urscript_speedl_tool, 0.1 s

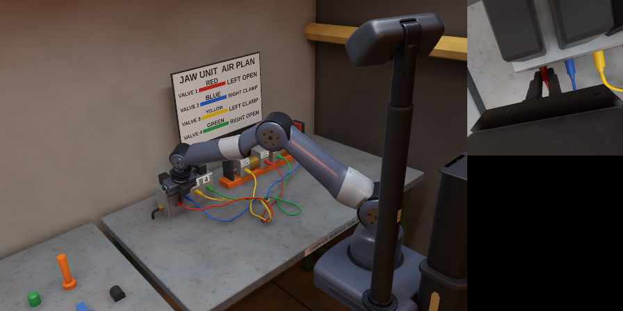R -257 801 1309, -22 94 27, 78 0 63, 14. Base. Camera 868, -3 43 90, 100 7 0

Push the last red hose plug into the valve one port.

speedl(in_tool([0.004, 0.003, 0.004, 0.01, 0.03, -0.01]), a=5)
rq_move(182)
set_base([0.000, 0.000, 0.00])
